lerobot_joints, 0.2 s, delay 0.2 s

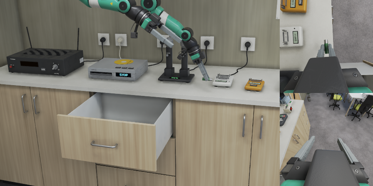R joints -1 -57 139 -3 -26 3, 191 -200 606, 83 0 -56, 0 -100 0, 80. L joints 7 -22 79 -1 -31 3, 199 228 335, 43 7 -90, 15 -99 0, 13. Torso joints 583. Base. Camera 712 -1548 916, -42 84 -34, 90 44 -4
{"right_j1.pos": -1.5, "right_j2.pos": -57.4, "right_j3.pos": 138.6, "right_j4.pos": -2.8, "right_j5.pos": -25.6, "right_j6.pos": 3.1, "right_grip.pos": 100, "left_j1.pos": 7.4, "left_j2.pos": -22.1, "left_j3.pos": 79.1, "left_j4.pos": -1.4, "left_j5.pos": -31.5, "left_j6.pos": 2.5, "left_grip.pos": 16, "t1.pos": 583.0, "forward.pos": 0.0, "left.pos": 0.0, "turn_left.pos": 0.0}

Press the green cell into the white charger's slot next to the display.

{"right_j1.pos": -3.8, "right_j2.pos": -57.5, "right_j3.pos": 138.6, "right_j4.pos": -7.1, "right_j5.pos": -25.7, "right_j6.pos": 8.3, "right_grip.pos": 100, "left_j1.pos": 7.3, "left_j2.pos": -22.2, "left_j3.pos": 79.2, "left_j4.pos": -1.4, "left_j5.pos": -31.4, "left_j6.pos": 2.6, "left_grip.pos": 1, "t1.pos": 583.0, "forward.pos": 42.6, "left.pos": 16.0, "turn_left.pos": -1.8}
